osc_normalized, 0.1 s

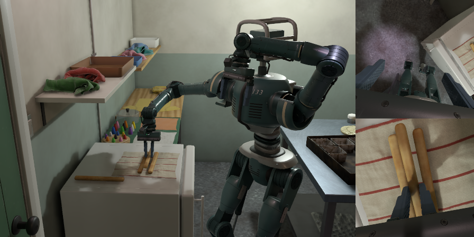R 423 -346 50, 14 17 -98, 76 -65 0, 18. L 344 142 432, 17 0 -99, 0 -100 0, 110. Base. Camera 1245 1020 773, -56 -76 -32, -81 59 0

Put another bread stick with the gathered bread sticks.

[-0.001, 0.000, -0.011, 0.000, 0.000, 0.000, 0.69, 0.000, 0.000, 0.000, 0.000, 0.000, 0.000, -1.00, 0.000, 0.000, 0.000]
